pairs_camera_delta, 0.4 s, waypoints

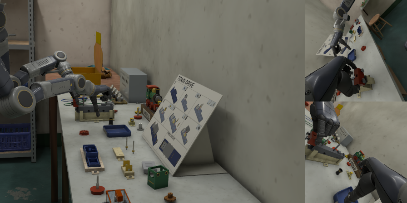R -215 18 1709, 30 78 55, 36 -62 69, 72, tips 15 -12 123, 15 106 124, 6 43 74, -10 40 67, -21 39 60. L -366 1 1844, 24 94 22, -50 -7 86, 26, tips 3 -18 123, 18 -74 126, 6 -45 63, -10 -43 56, -22 -42 51. Base. Camera 517, 5 -97 -22

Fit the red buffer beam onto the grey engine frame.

R: grip=-1 thumb thumb_x=+0 thumb_y=+0 thumb_z=+0 index index_x=+0 index_y=+0 index_z=+0 middle middle_x=+0 middle_y=+0 middle_z=+0 ring ring_x=+0 ring_y=+0 ring_z=+0 little little_x=+0 little_y=+0 little_z=+0 | L: position x=+0 y=+4 z=+1 rotation rx=-0.4 ry=+0.1 rz=-0.3 grip=-15 thumb thumb_x=+6 thumb_y=-24 thumb_z=-4 index index_x=+1 index_y=+23 index_z=-6 middle middle_x=+0 middle_y=+0 middle_z=+0 ring ring_x=+0 ring_y=+1 ring_z=+0 little little_x=+0 little_y=+0 little_z=+0
